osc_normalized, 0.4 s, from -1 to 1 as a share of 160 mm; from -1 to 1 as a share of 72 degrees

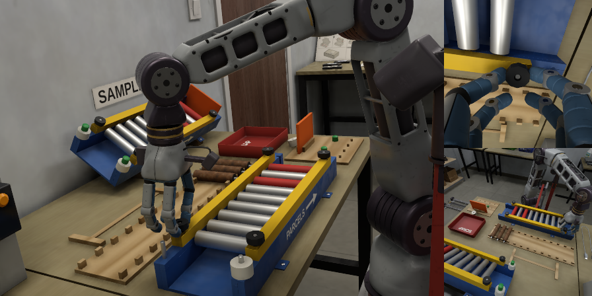R 645 328 88, 9 1 -100, -18 98 0, 24, tips 19 -20 147, 18 20 147, -18 17 146, -18 -16 146. Camera 205 887 434, 48 -83 -30, -88 -47 -10

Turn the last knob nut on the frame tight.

[-0.030, -0.082, 0.002, 0.000, 0.001, -0.685, 0.86, -0.001, 0.014, -0.004, 0.000, -0.023, -0.008, 0.000, -0.020, -0.007, 0.000, 0.022, -0.008]
